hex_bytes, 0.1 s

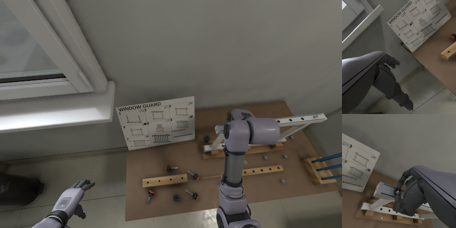R 251 580 274, 0 100 0, 14 0 99, 7, tips 15 29 109, 22 59 110, 5 45 64, -12 42 57, -28 39 52. L -347 715 7, 0 100 0, 2 0 -100, 96, tips 15 12 123, 26 -105 124, 5 -106 125, -16 -106 122, -40 -102 103. Base. Head -6 60. Camera 923, 0 87 50, 100 0 0

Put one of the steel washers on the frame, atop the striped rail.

800800800800800800FFF80B7EA8007FF815804800800800800800800800800800800800800800800800000800800800800800800800800800800800800800800800800800800800800
